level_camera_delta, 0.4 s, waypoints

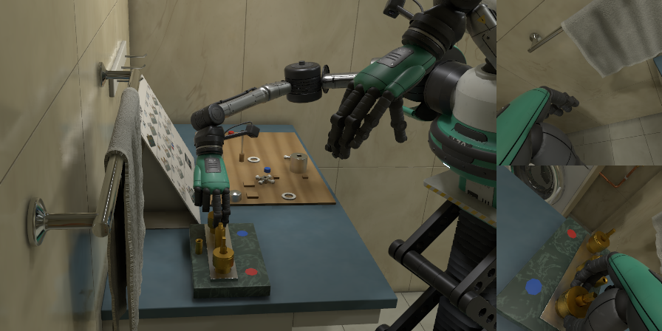R -37 597 1095, 0 100 1, 18 1 -98, 35, tips 14 22 124, 24 70 125, 6 72 125, -10 40 62, -21 40 56. L 182 267 734, 0 100 0, 89 0 45, 96, tips 15 12 123, 21 -106 124, 4 -106 125, -13 -107 122, -28 -104 102. Base. Camera 669, 2 39 92, 100 -5 0

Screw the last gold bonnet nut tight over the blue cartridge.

R501500500500584500485t502514497i499491498m500493498r500500496l500500498 L500500500 B500500500
